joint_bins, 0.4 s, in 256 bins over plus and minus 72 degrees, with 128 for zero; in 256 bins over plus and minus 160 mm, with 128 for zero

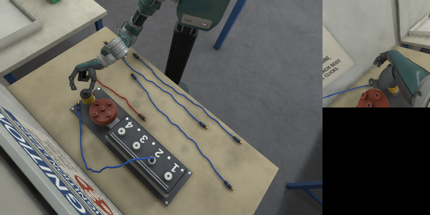R joints 0 25 10 129 164 82 -75, 506 -387 217, 82 -3 -58, -1 -100 4, 46, tips 15 16 124, 24 77 126, 6 77 126, -10 40 66, -21 39 60. Torso joints 734. Base. Camera 846 -66 930, -43 2 -90, -20 97 12

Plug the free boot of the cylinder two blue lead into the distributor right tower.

153 105 148 120 128 144 73 121 128 128 128 128 128 128 128 128 128 128 128 128 128 128 128 128 128 128 128
